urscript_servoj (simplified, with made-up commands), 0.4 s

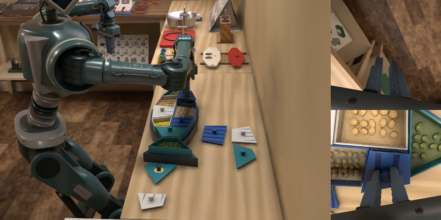R joints 79 20 -81 83 -101 93 -106, 503 -61 90, 0 0 -100, 22 98 0, 16. L joints 77 84 -65 134 -83 100 -109, 306 323 181, 0 1 -100, -36 93 1, 12. Torso joints 363. Base. Camera -176 -1565 847, 32 83 -45, 92 -38 -4
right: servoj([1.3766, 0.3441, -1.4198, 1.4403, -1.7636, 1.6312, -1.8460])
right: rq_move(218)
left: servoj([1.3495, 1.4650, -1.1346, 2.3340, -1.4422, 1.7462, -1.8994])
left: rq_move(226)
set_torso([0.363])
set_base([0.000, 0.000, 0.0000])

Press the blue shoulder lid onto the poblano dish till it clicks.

right: servoj([1.3613, 0.3424, -1.4312, 1.4375, -1.7792, 1.6120, -1.8489])
right: rq_move(254)
set_base([0.000, 0.000, 0.0002])
